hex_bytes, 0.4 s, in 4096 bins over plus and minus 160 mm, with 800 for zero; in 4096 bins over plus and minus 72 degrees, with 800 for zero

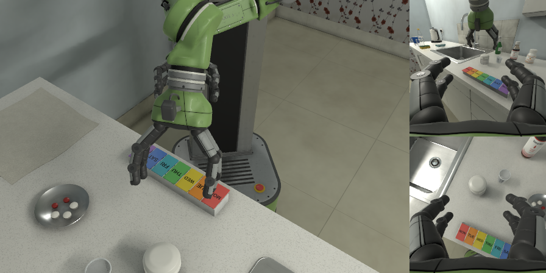R -48 486 394, -12 82 -56, -98 0 22, 103, tips 19 -59 147, 18 59 147, -18 60 147, -18 -60 146. L -37 501 652, 6 0 -100, -100 0 -6, 100, tips 18 58 147, 18 -58 147, -18 -58 147, -18 58 146. Camera 633, 0 70 71, 100 0 0

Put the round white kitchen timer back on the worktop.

done
